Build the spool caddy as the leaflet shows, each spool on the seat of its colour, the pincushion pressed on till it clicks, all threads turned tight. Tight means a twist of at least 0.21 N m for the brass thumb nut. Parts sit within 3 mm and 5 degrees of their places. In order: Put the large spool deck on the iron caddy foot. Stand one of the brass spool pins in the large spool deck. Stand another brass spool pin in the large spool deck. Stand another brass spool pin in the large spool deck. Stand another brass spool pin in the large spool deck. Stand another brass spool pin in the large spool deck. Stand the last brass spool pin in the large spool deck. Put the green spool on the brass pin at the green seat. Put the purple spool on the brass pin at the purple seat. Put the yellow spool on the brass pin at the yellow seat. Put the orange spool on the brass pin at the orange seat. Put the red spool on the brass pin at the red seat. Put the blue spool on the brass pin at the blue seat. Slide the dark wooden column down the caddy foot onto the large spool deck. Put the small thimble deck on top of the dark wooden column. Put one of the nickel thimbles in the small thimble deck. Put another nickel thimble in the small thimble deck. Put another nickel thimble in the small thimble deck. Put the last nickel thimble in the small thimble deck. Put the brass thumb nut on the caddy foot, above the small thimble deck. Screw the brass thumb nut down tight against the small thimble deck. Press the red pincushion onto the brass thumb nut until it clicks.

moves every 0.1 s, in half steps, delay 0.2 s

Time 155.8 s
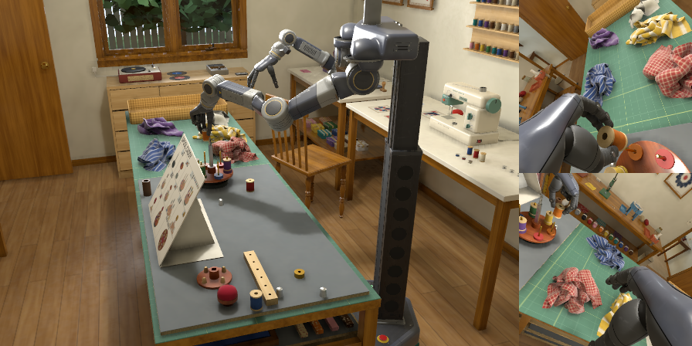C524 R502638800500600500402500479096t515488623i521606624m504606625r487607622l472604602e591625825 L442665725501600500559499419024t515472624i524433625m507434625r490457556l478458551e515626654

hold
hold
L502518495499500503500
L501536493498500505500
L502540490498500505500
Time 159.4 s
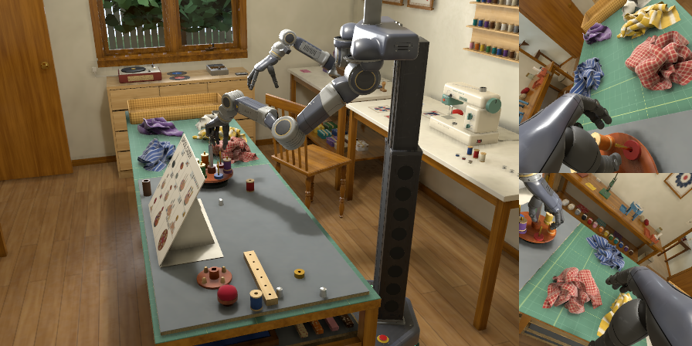C524 R502638800500600500402500479096t515488623i521606624m504606625r487607622l472604602e591625825 L464679724497600499564501423044t515483624i524424625m507423625r490459564l478460558e528645643

L589534426500494496500
L581540417500494496500
L569544411498492496500l500501501
L548544412498492496500
L524542417501496497500e584526497
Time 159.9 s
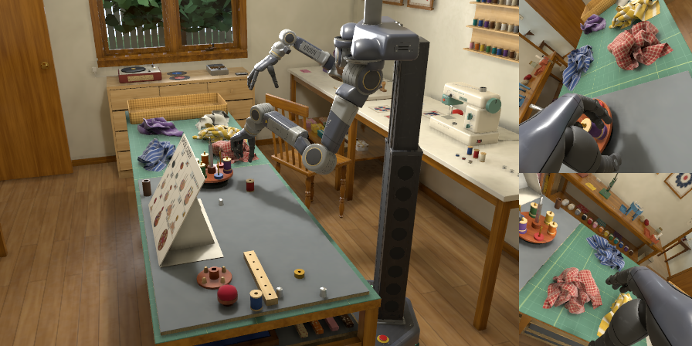C524 R502638800500600500402500479096t515488623i521606624m504606625r487607622l472604602e591625825 L487688703498600500570501428044t515483624i524424625m507423625r490459566l479460559e556662631

L502534433501498497500e548512495
L493522455499498498500e517502494
L494510477
hold
L501500497
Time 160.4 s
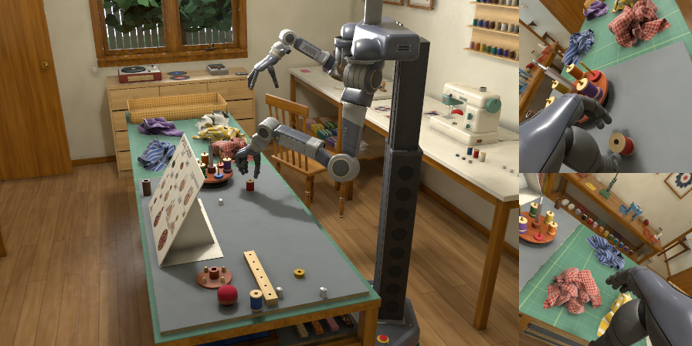C524 R502638800500600500402500479096t515488623i521606624m504606625r487607622l472604602e591625825 L488696689500600500572500430044t515483624i524424625m507423625r490459566l479461559e569666630

hold
L504502498500498500500
L502516499
L503532501
L503538501
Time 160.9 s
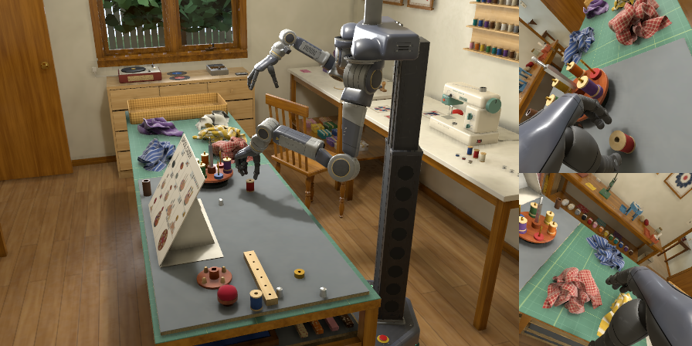C524 R502638800500600500402500479096t515488623i521606624m504606625r487607622l472604602e591625825 L488697689500600500572500431044t515483624i524424625m507423625r490459566l479461559e569666631

L503534501
L503520501
hold
hold
hold
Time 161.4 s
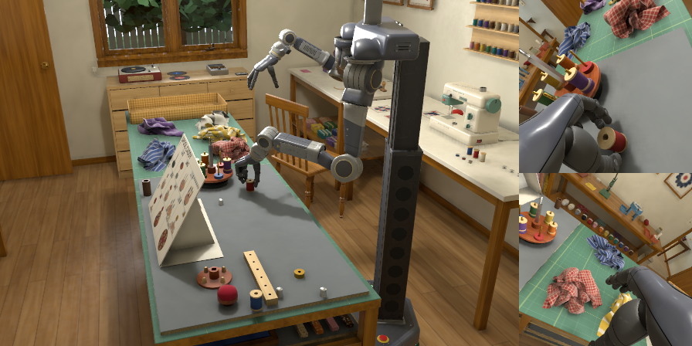C524 R502638800500600500402500479096t515488623i521606624m504606625r487607622l472604602e591625825 L488704689500600500572500431044t515483624i524424625m507423625r490459566l479461559e572667633

Lt500495500i499504501m500505500
hold
Lt500495500i500504500m500505500
Lt500496500i500506500m500505500
Lt500496500i500506500m500505500
Lt500496500i500505500m500505500
Lt500496500i500506500m500505500
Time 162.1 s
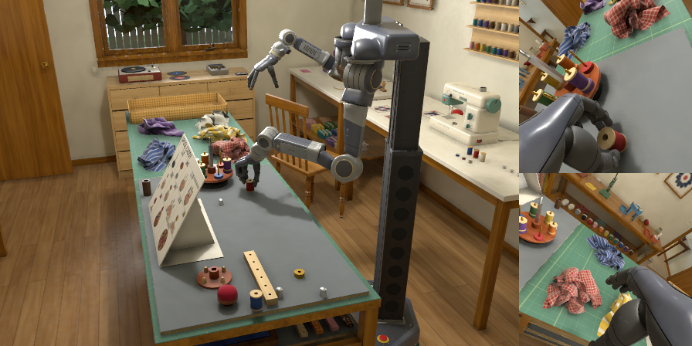C524 R502638800500600500402500479096t515488623i521606624m504606625r487607622l472604602e591625825 L488704689500600500572500431032t515477624i524430626m507430625r490459566l479461559e572667633

Lt500501500i500506500m500506500
Lt500496499i500502499m500502499
Lt501489497i499503498m499503498r500500498l500499498
Lt502482496i499504498m499503498r500500497l501500497
Li499506498m499505498l501499497
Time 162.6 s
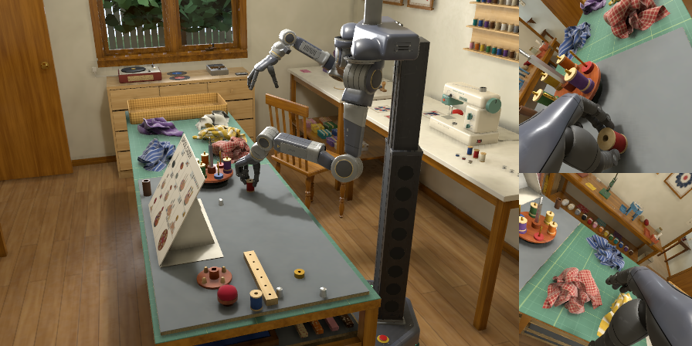C524 R502638800500600500402500479096t515488623i521606624m504606625r487607622l472604602e591625825 L488704689500600500572500431026t515476624i524435625m507435625r490459565l478461559e572667633

L500484500m500507498r500500497l501499498
L497456503t501487497i499508498r500500497l501500498
L485432516l500500498
L467418535m500507497r500500497l500500498
L453416552
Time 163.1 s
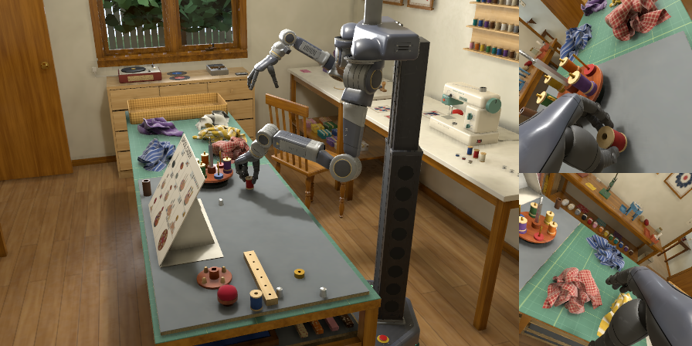C524 R502638800500600500402500479096t515488623i521606624m504606625r487607622l472604602e591625825 L487698690500600500572500431025t515474624i524434625m506434625r490459561l479460555e566665630

L445418562r500499497l500499498
L442422566
L441426569e396434532
L439434569t501486496r499499498l500499498e407432542
L438440570e421432554
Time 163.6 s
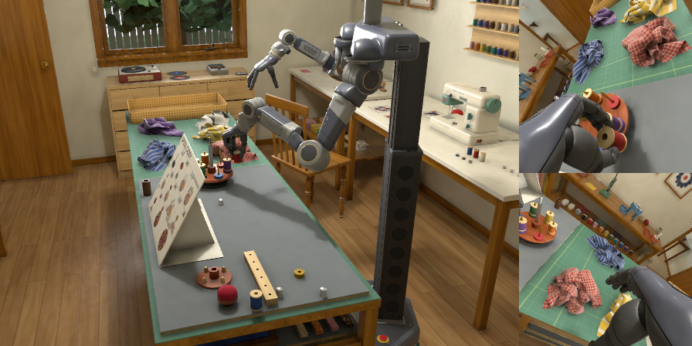C524 R502638800500600500402500479096t515488623i521606624m504606625r487607622l472604602e591625825 L473676706500600499572499431024t515474624i524435625m506434625r490459558l479459553e535650633

L445456562
L458480548
L475496527
hold
L500500496
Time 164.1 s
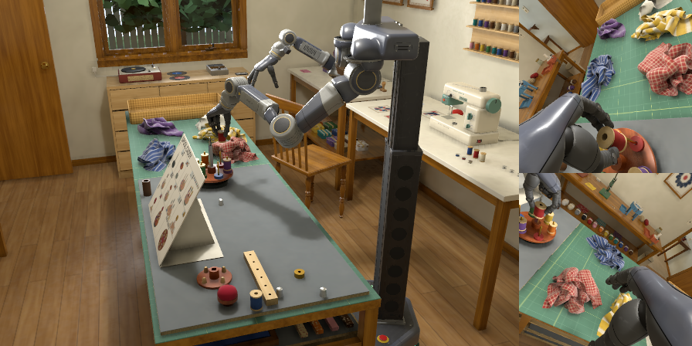C524 R502638800500600500402500479096t515488623i521606624m504606625r487607622l472604602e591625825 L458665724501600499572499431024t515474624i524435625m506434625r490458556l478458551e521637646

hold
hold
hold
L501518497501500502500
L501536497503500503500
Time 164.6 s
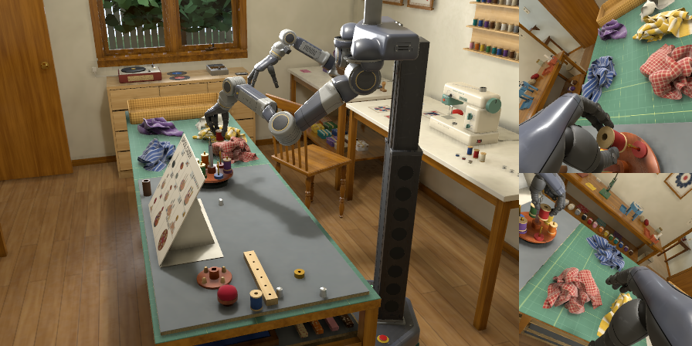C524 R502638800500600500402500479096t515488623i521606624m504606625r487607622l472604602e591625825 L458666724500600500572500431024t515474624i524435625m506434625r490458556l478458551e521637646

L503540497504500505500
L503536497
L503528497
L504520498
L504516498
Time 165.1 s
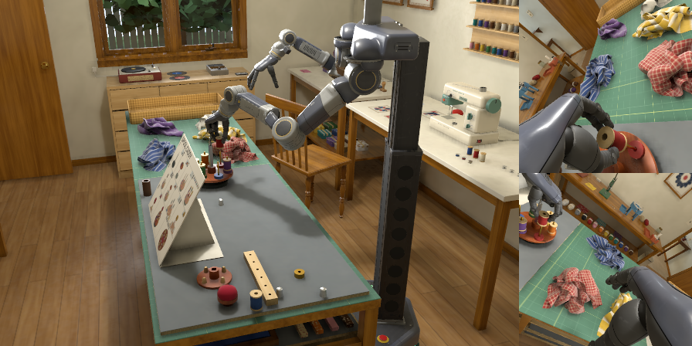C524 R502638800500600500402500479096t515488623i521606624m504606625r487607622l472604602e591625825 L457674724498600502572503431024t515474624i524435625m506434625r490458556l478458551e525642645

L501518497
L501528497
L504540498
L503546497
L501544497
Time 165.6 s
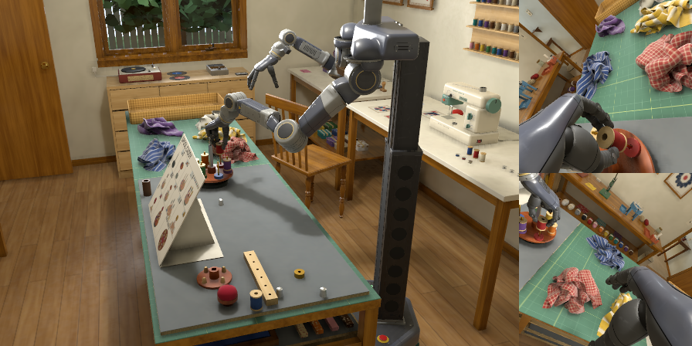C524 R502638800500600500402500479096t515488623i521606624m504606625r487607622l472604602e591625825 L457681724498600502572503431024t515474624i524435625m506434625r490458556l478458551e527645645

L501534497
L504520498
L504508498
hold
hold
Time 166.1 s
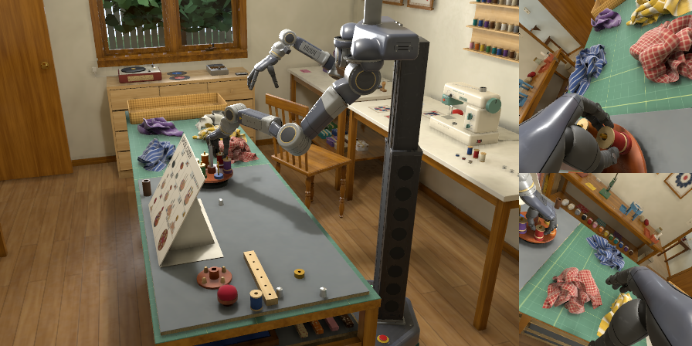C524 R502638800500600500402500479096t515488623i521606624m504606625r487607622l472604602e591625825 L458691724498600502572503431024t515474624i524435625m506434625r490458556l478458551e529647646

hold
Lt500487497i499506498m500505498r500499500
L501498497501498502500t500494499i500503499m500502499e496496495
Lt500501500i500499500m500499500r500501500
L501498497502502499500t500502500i500498500m500499500r500501500
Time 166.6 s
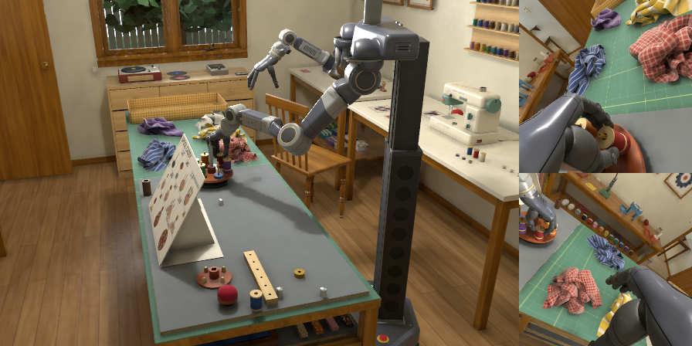C524 R502638800500600500402500479096t515488623i521606624m504606625r487607622l472604602e591625825 L458691724498600502572503431025t515474624i524435625m507434625r490458556l478458551e529647646

Lt500503500i500497500m500497500
L503492497500500500500t500504500i500496500m500496500
L503470497t501507500i500492500m500491500r500501502l500501501
L504444498t501505500i500493500m500493500r500501506l501502505
L502420499r500501505l500501504
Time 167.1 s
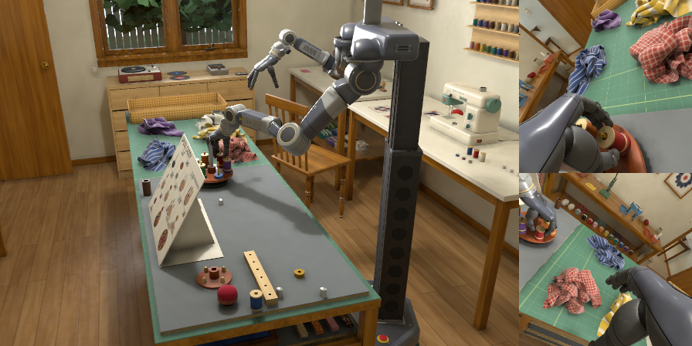C524 R502638800500600500402500479096t515488623i521606624m504606625r487607622l472604602e591625825 L458690724498600502572503431033t514478624i524430625m507430625r490458556l478458551e528646645

L502404499t500501500i500498500l500501503
L501388497r500500502l500500502
L504384498r500500502e463448501
L504400498r500500502
L504428498r500500502l500500502
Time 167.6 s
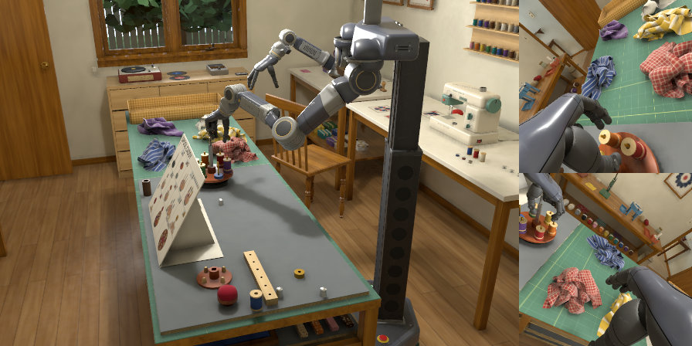C524 R502638800500600500402500479096t515488623i521606624m504606625r487607622l472604602e591625825 L457665724497600503572504431043t515483624i524424625m507424625r490460562l478460556e521637645

L504462498r500500502
Lr500500502
Lr500500502l501500501
hold
Ll501500501 B500501500
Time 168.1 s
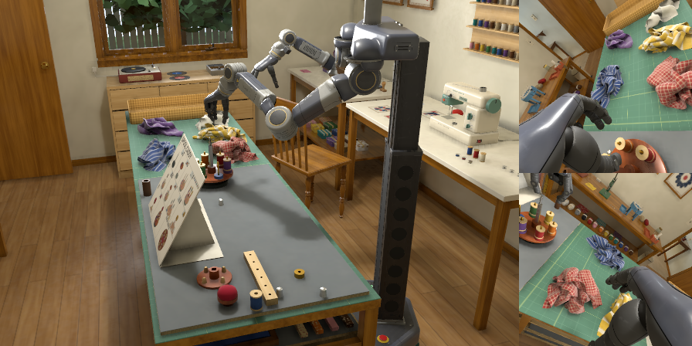C524 R502638800500600500402500479096t515488623i521606624m504606625r487607622l472604602e591625825 L458652724497600502572503431044t515483624i524424625m507424625r490460565l478460558e518632645

Ll500501501 B497509500
B493522499
L504496489 B488536498
B485546498
B484550498
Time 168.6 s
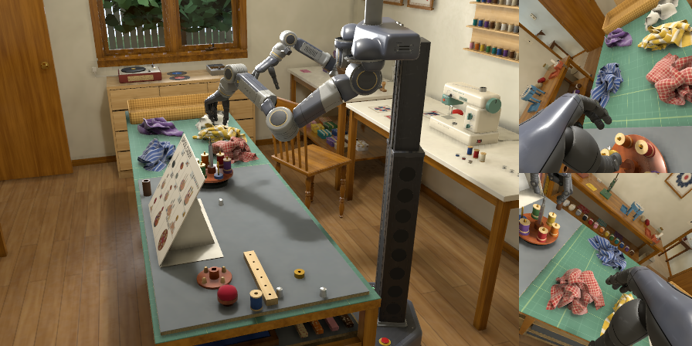C524 R504638793500600499402500480096t515488623i521606624m504606625r487607622l472604602e594625816 L459652717498600502572503431044t515483624i524424625m507424625r490460566l478461560e520632636

B486546498
B489536499
B493521499
hold
hold
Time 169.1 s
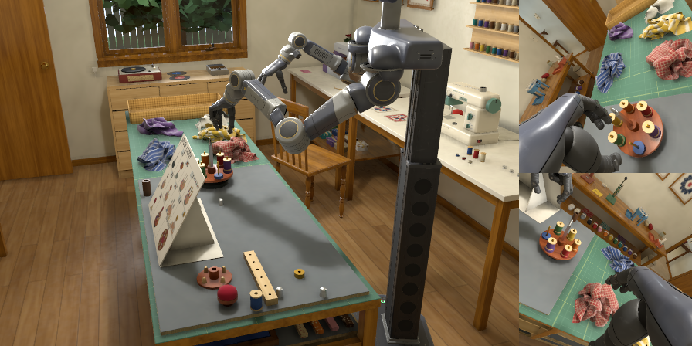C524 R511637767500600501402500480096t515488623i521606624m504606625r487607622l472604602e600625794 L466651692497600503572504430044t515483624i524424625m507424625r490460566l478461560e525632615

hold
hold
hold
hold
hold
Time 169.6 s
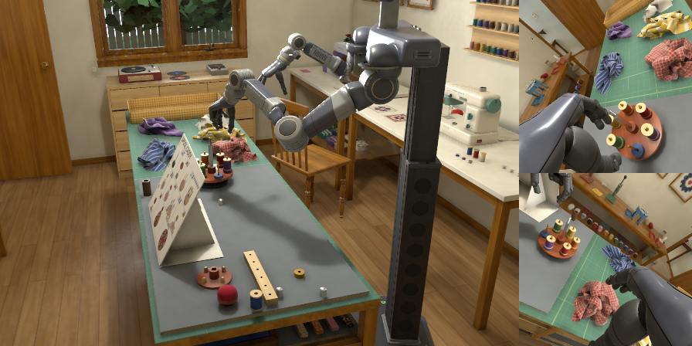C524 R510638771500600500402500480096t515488623i521606624m504606625r487607622l472604602e600625795 L465652695497600502572503430044t515483624i524424625m507424625r490460566l478461560e525632615

hold
hold
hold
L510508458500494500500
L516516416500486500500
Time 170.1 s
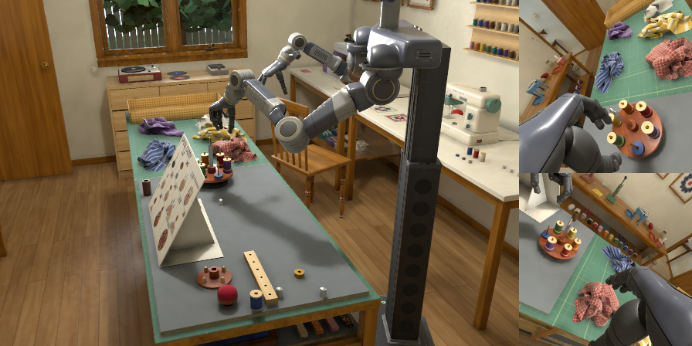C524 R510638770500600500402500480096t515488623i521606624m504606625r487607622l472604602e600625795 L465652695498600502572503430044t515483624i524424625m507424625r490460566l478461560e525632615

L521524387500482500500
L523528377500480500500
L524528375499480498500e560544433
L522528375499480498500e565538440
L522530375499480498500e572540450
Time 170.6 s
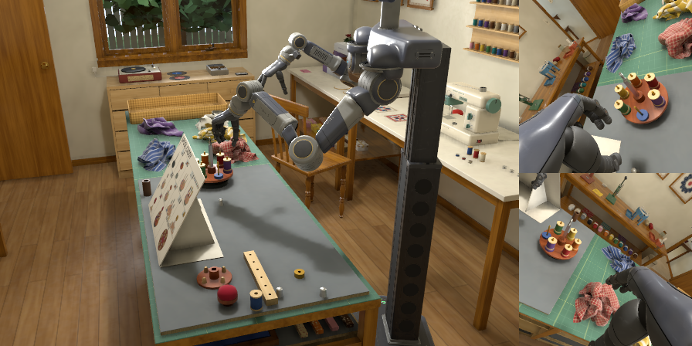C524 R511637770500600500402500480096t515488623i521606624m504606625r487607622l472604602e600625795 L470658666497600502582504443044t515483624i524424625m507424625r490460566l478461560e539645598

L524530375499480498500e574538460
L524530375499480498500e574534469
L524528375499480498500e571530477
L524528375497480499500e568526485
L522528375497480499500e564522491
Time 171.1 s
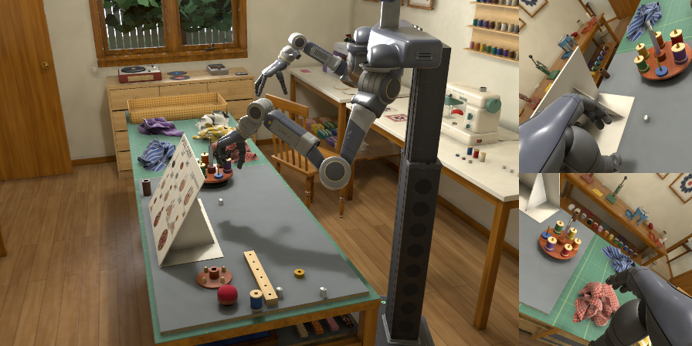C524 R511638770500600500402500480096t515488623i521606624m504606625r487607622l472604602e600625795 L476667632498600502592503460044t515483624i524424625m507424625r490460566l478461560e560655588

L522530375499480498500e557518494
L524530375499480498500e551516496
L524528375499478498500e543512498
L522528375499478498500e536506497
L522528375499480498500e530502493
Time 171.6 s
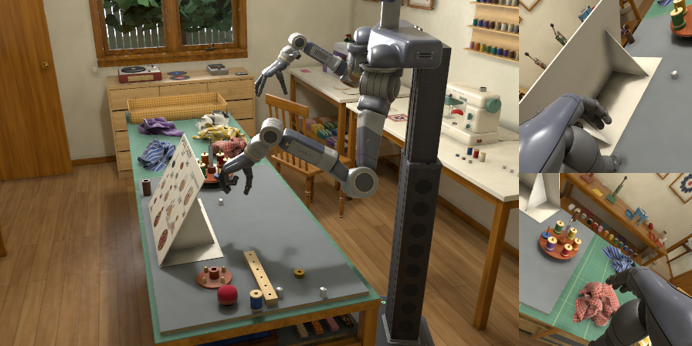C524 R511638770500600500402500480096t515488623i521606624m504606625r487607622l472604602e600625795 L483676594498600501598502481044t515483624i524424625m507424625r490460566l478461560e576661587

L522528375500480500500e524498489
L522528375498480501500
L523528377497480499500
L523530377499478498500
L522528375500478500500
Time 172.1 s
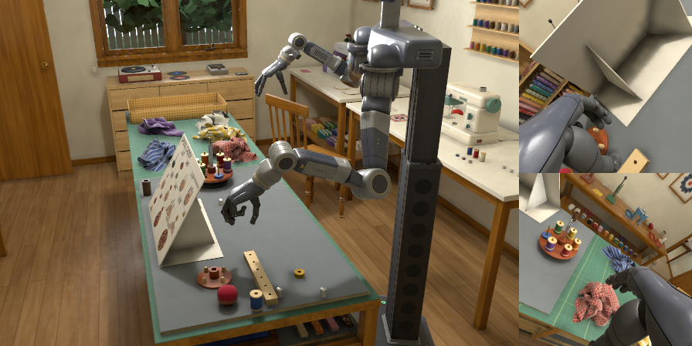C524 R511637770500600500402500480096t515488623i521606624m504606625r487607622l472604602e600625795 L488684560499600500600501500044t515483624i524424625m507424625r490460566l478461560e582660584

L522528375498480501500e502480466
L523528377498480501500e499474463
L525528376500480500500e492472464
L523528382500480500500e485468463
L519524401497482499500
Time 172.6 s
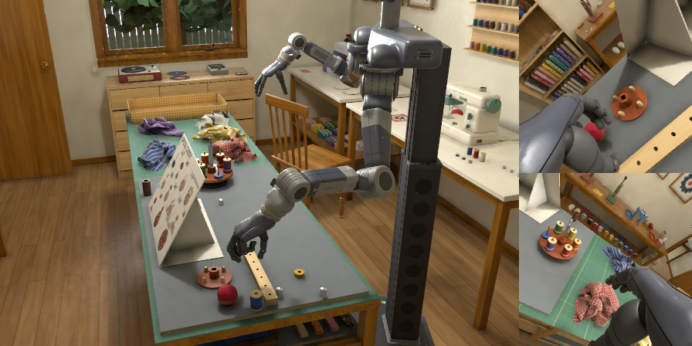C524 R511638770500600500402500480096t515488623i521606624m504606625r487607622l472604602e600625795 L494692525500600501598500520044t515483624i524424625m507424625r490460566l478461560e581654575

L513518428497486499500
L507510462
L504502489
hold
hold
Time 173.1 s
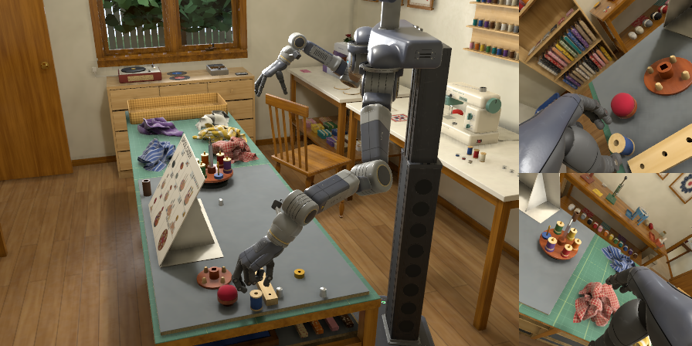C524 R510637770500600500402500480096t515488623i521606624m504606625r487607622l472604602e600625795 L497696512500600500596500528044t515483624i524424625m507424625r490460566l478461560e578648569

hold
hold
L501498502
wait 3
L503516501
L504532500
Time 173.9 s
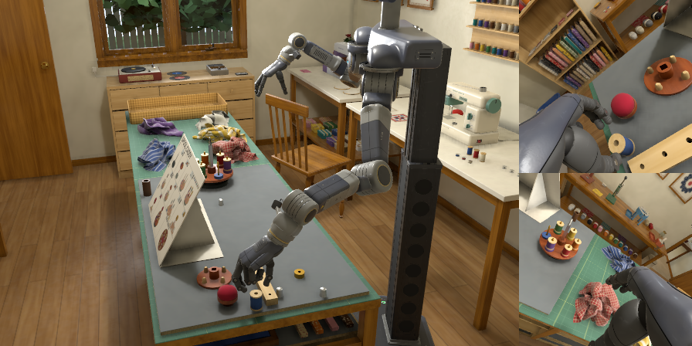C524 R511637770500600500402500480096t515488623i521606624m504606625r487607622l472604602e600625795 L497696512500600500596500528044t515483624i524424625m507424625r490460566l478461560e578649569

L504538500
L504534500
L503520501
hold
L503498501
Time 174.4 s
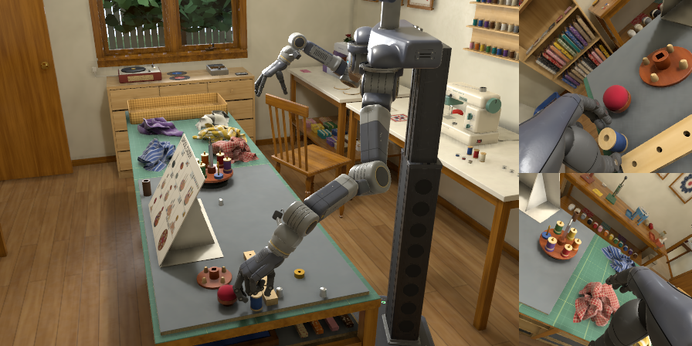C524 R510637770500600500402500480096t515488623i521606624m504606625r487607622l472604602e600625795 L497705512500600500596500528044t515483624i524424625m507424625r490460566l478461560e577650571

hold
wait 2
Lt500495500i500505500m500505500
hold
Lm500505500
Lt500496500i500505500m500505500
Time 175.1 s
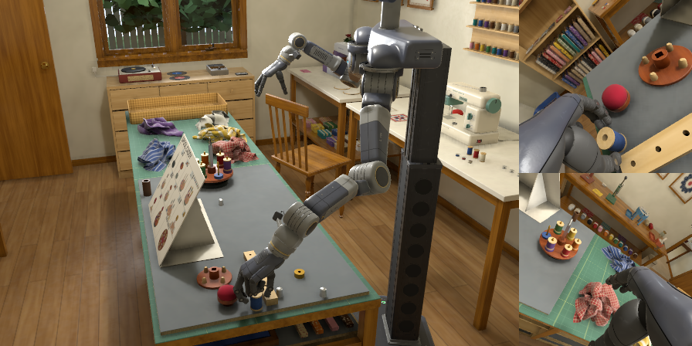C524 R511637770500600500402500480096t515488623i521606624m504606625r487607622l472604602e600625795 L497704512500600500596500528037t515480624i524428625m507427625r490460566l478461560e577650571

Lm500505500
Lt500497500i500504500m500505500
Lt500496500i500505500m500505500
Lm499500500
Lt500501500i500505500
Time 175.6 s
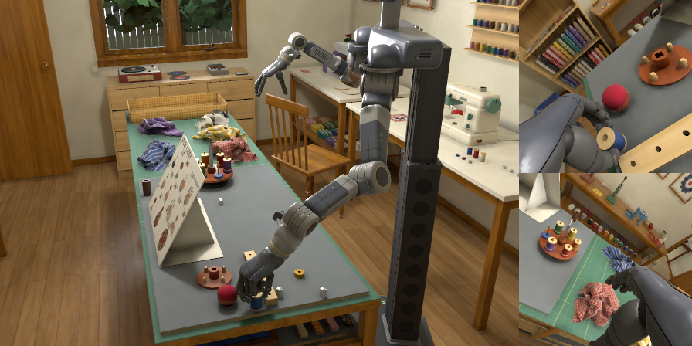C524 R511637770500600500402500480096t515488623i521606624m504606625r487607622l472604602e600625795 L497704512500600500596500528027t515476624i524434625m507433626r490460566l478461560e577650571

Lt500497499i499501499m500503499
Lt500491498i499503499m500506498r500500498l501499499
Lt501487497i499503499m500507498r500500497l501500497
L501482506t501489498m500505499
L498452519500504500500r500500497l501500497
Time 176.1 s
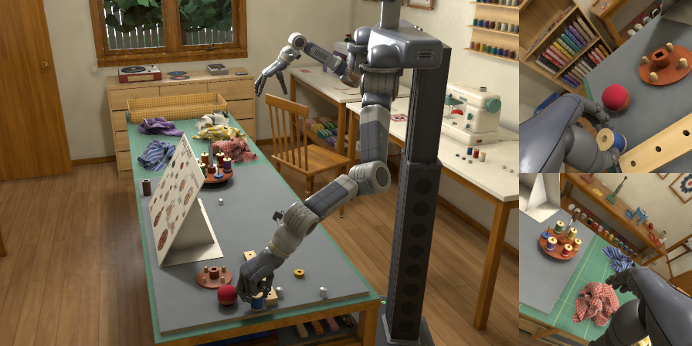C524 R511637770500600500402500480096t515488623i521606624m504606625r487607622l472604602e600625795 L497704512500600500596500528024t515475624i524436625m506434625r490460565l479461558e577650571

L492436545500508500500t500490498m500506498r500500497l501499497
L485436582500514500500i499505499e518518516
L479446608500516500500t500488497m500508497r500500497l500500498e515522524
L477456618500516500500t500487497i499506498l500500498e509524529
L476464621502516499500r500499497l500500498
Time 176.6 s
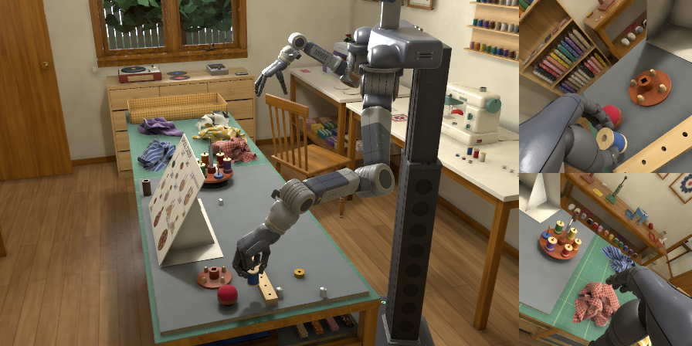C524 R511637770500600500402500480096t515488623i521606624m504606625r487607622l472604602e600625795 L494690528500600499598500519024t516474624i523436625m506434626r490460561l479460554e581654575

L476470621502518499500l500499498
L474472622502518499500r500499498
L474474622502516499500
L474476622502516499500t501486497m499508497r499499499l500499499e488508517
L476476621500516500500e483504512
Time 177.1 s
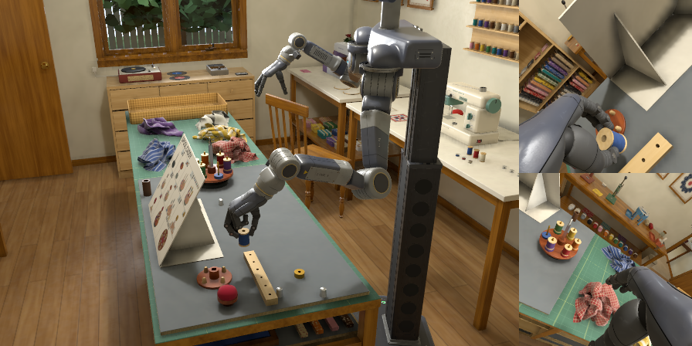C524 R510637770500600500402500480096t515488623i521606624m504606625r487607622l472604602e600625795 L486682562500600499600500503024t515474624i523436625m507434626r490459557l479459552e580659583

L477478623501516502500e476502511
L477480623503516501500r500499499
L476480621502518499500
L473482620500518500500
L474484622500516500500
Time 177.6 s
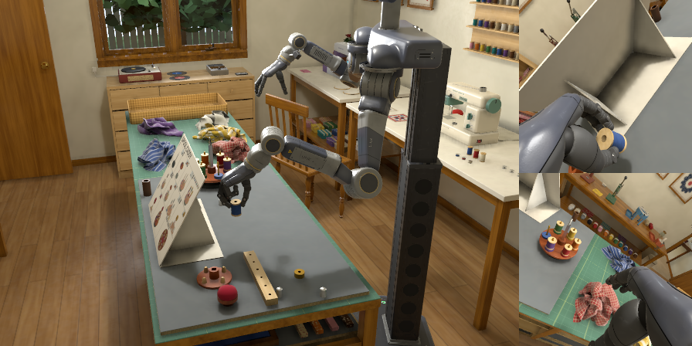C524 R511638770500600500402500480096t515488623i521606624m504606625r487607622l472604602e600625795 L479676596500600500599500488023t515474624i523436625m506434625r490458556l478458551e573660586

L477482623500516500500e446482507
L476482621501516502500e442478509
L476484621503516501500e437478516
L476486621503516501500e432476524
L476484621501516502500e431472532
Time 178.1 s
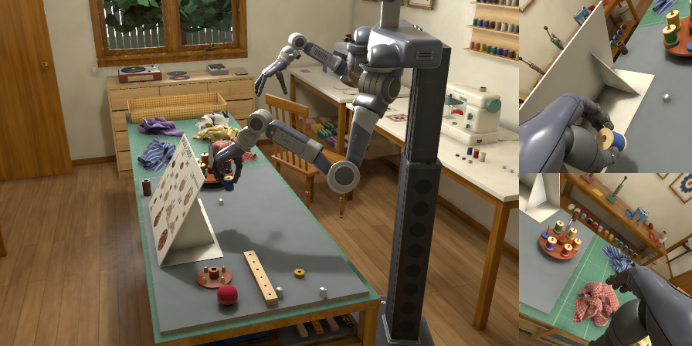C524 R511638770500600500402500480096t515488623i521606624m504606625r487607622l472604602e600625795 L471671633500600500596500471023t515474624i523436625m506434625r490458556l478458551e558655589

L476484621500516500500e430466539
L474486622500516500500e431464547
L474486622501516502500e435464554
L476486621501516502500e440462560
L476486621503516501500e444458570
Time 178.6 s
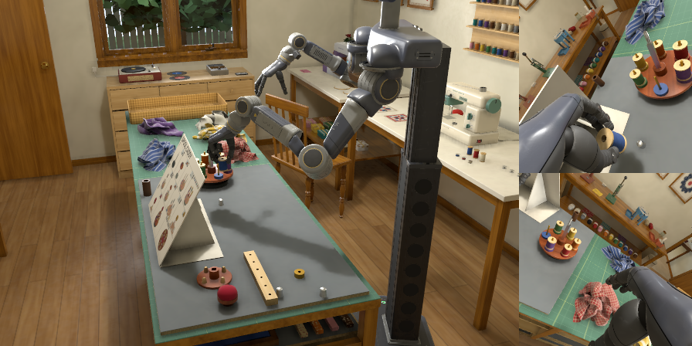C524 R510638770500600500402500480096t515488623i521606624m504606625r487607622l472604602e600625795 L465668664500600499591499458023t515474624i523436625m506434625r490458556l478458551e539646601

L475488619503516501500e451454575
L478490607501514502500
L484492584501512502500
L490496555503508501500
L496498520
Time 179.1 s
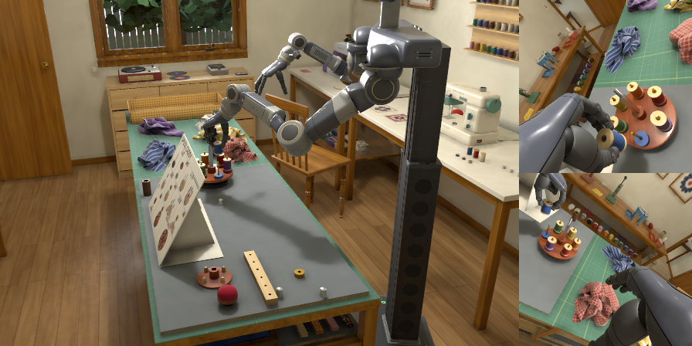C524 R510638770500600500402500480096t515488623i521606624m504606625r487607622l472604602e600625795 L458665695501600499584499446023t515474624i523436625m506434625r490458556l478458551e526634620

hold
L502498495501500502500
Li500504499
L503508497
L501526493499500503500
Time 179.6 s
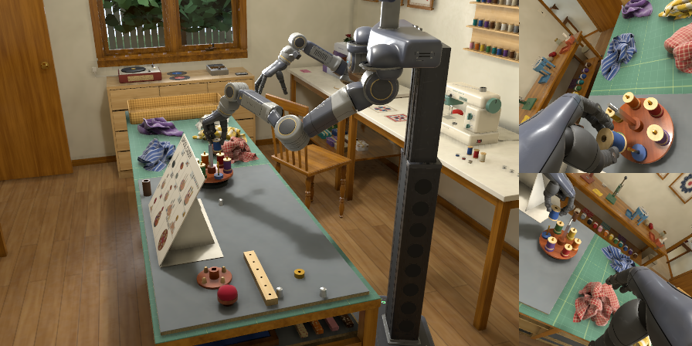C524 R511637770500600500402500480096t515488623i521606624m504606625r487607622l472604602e600625795 L458665698500600500583500445023t515474624i523436625m506434625r490458556l478458551e526633623

L502538490
L502538490501500502500
L501532493501500502500
L502524495
L503518497
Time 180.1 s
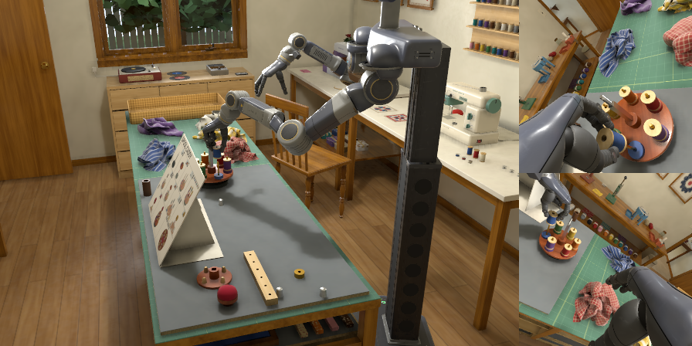C524 R511638770500600500402500480096t515488623i521606624m504606625r487607622l472604602e600625795 L457674697498600500583501444023t515474624i524436625m506434625r490458556l478458551e529637622

L503516497
L504522498
L502534499
L501544497
L503548497e505508502
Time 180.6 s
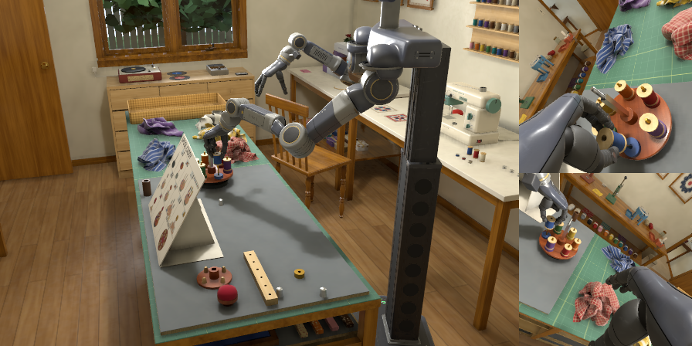C524 R511638770500600500402500480096t515488623i521606624m504606625r487607622l472604602e600625795 L457681697498600499583501444023t515474624i524436625m506434625r490458556l478458551e530640622

L504540498
L501526497
L504514498
hold
hold
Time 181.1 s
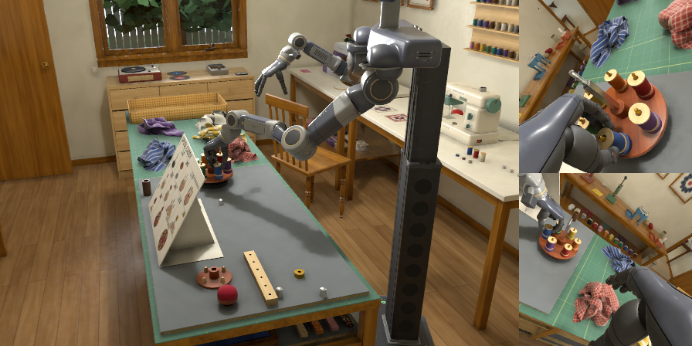C524 R511638770500600500402500480096t515488623i521606624m504606625r487607622l472604602e600625795 L457691696498600499583501444023t515474624i524436625m506434625r490458556l478458551e532642623

hold
L501500497
Lt500490497i499503499m500507497
Lt500497499i500501500m500502499
L501498497500498500500t500501500i500499500m500499500
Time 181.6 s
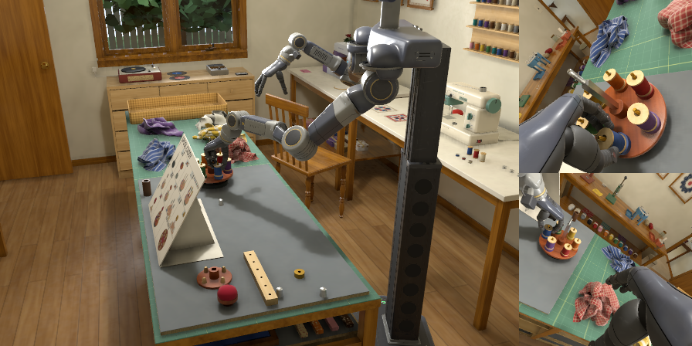C524 R511638770500600500402500480096t515488623i521606624m504606625r487607622l472604602e600625795 L458691696498600499583501444023t515474624i524436625m506434625r490458556l478458551e532642623

Lt500502500i500498500m500498500
L503498497500500500500t500503500i500496500m500497500
L503498497500502500500t500504500i500495500m500496500
L503492497t500507500i500491500m500491500r500500503l500500503
L502470499i500492500m500493500r500501504l500501503
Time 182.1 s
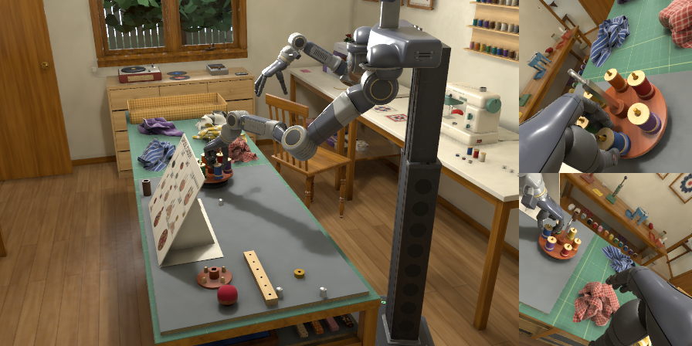C524 R511638770500600500402500480096t515488623i521606624m504606625r487607622l472604602e600625795 L457691696499600499583501445031t515477624i524432625m506431625r490458556l478458551e532642623

L502444499r500500505l501502506
L504420498t500501500r500500504l500501504
L504402498r500500504l500500503
L501388497r500500502l500500502
L501384497r500500502e470450501
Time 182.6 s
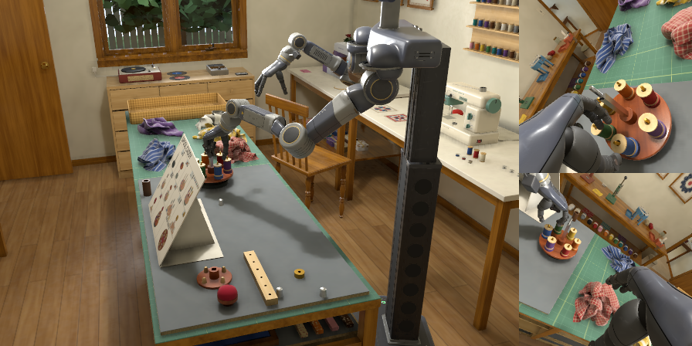C524 R511638770500600500402500480096t515488623i521606624m504606625r487607622l472604602e600625795 L458674696498600499583501444044t515483624i524424625m506424625r490458562l478460557e529638622

L504402498e472452502
L504428498r500501501l500500501
L504460498500500500500r500501501
hold
Lr500501501l501501501
